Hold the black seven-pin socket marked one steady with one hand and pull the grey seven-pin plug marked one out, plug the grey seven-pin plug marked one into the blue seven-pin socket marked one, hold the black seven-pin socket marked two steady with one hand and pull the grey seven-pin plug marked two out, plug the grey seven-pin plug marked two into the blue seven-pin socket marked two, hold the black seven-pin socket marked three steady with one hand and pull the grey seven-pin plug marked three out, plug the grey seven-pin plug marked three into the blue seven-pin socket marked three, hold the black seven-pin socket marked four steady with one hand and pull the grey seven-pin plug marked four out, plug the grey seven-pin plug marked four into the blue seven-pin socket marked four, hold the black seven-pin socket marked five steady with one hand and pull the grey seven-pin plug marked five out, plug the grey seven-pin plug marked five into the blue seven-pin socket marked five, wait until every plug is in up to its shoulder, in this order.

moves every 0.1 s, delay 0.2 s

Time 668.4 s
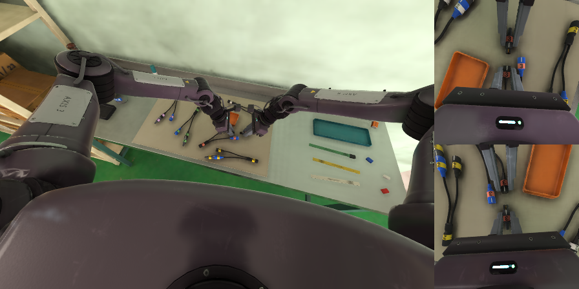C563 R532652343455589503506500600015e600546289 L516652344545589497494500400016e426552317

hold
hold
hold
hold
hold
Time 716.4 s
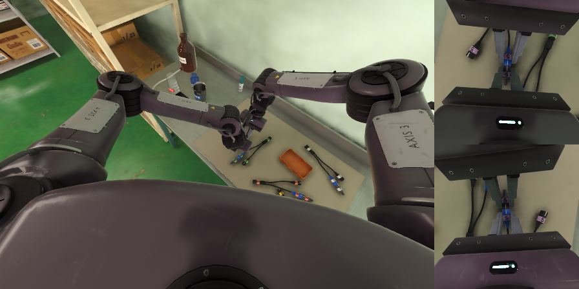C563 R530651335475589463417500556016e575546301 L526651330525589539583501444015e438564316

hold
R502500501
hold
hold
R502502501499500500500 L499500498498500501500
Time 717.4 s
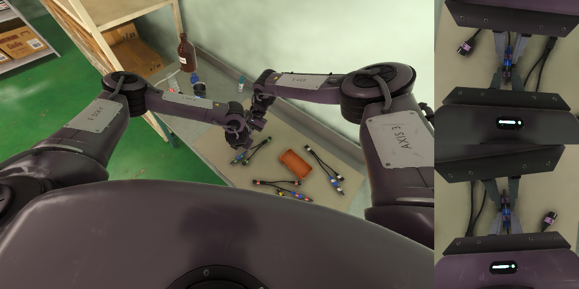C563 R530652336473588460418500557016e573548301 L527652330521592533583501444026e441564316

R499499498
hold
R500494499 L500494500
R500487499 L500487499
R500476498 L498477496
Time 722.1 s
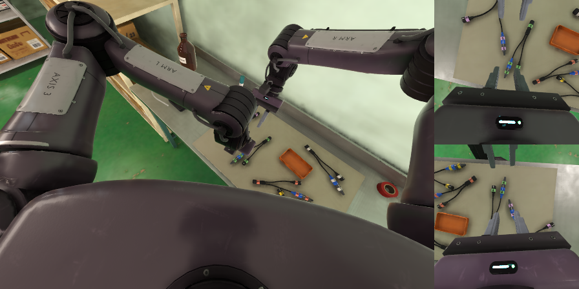C563 R535619335473588460418500557032e582527297 L519619311522592533583500444032e441534319

done
